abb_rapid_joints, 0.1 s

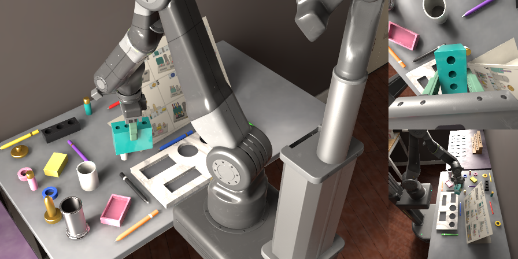R joints -17 34 108 2 36 -52, 450 59 955, 3 3 -100, 93 -37 2, 50. Torso joints 528. Base. Camera -517 577 1926, 59 -45 -67, -62 -78 -2
MoveAbsJ [-17.4,33.7,107.9,2.1,36.1,-52.4], vmax, fine, tool0;
g_MoveTo 49.8;
Set_torso [527.6];
Set_base [0.0,0.0,0.0];

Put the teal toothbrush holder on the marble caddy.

MoveAbsJ [-15.8,35.6,114.2,1.6,29.3,-66.2], vmax, fine, tool0;
g_MoveTo 39.8;
Set_base [0.1,0.1,0.0];
